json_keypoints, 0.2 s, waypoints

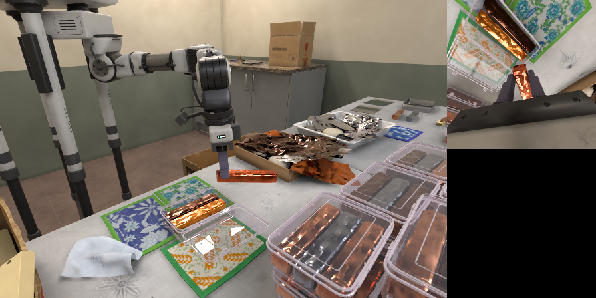R 684 -420 866, 8 1 -100, -13 99 0, 29. Camera 715 -956 1155, -5 91 -40, 100 5 -2
{"arm": {"points": [674.8, -421.3, 985.7, 687.4, -444.6, 866.1, 681.1, -396.0, 866.0]}}

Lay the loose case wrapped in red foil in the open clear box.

{"arm": {"points": [644.7, -463.3, 980.6, 657.6, -483.0, 860.7, 640.8, -439.9, 860.8]}}
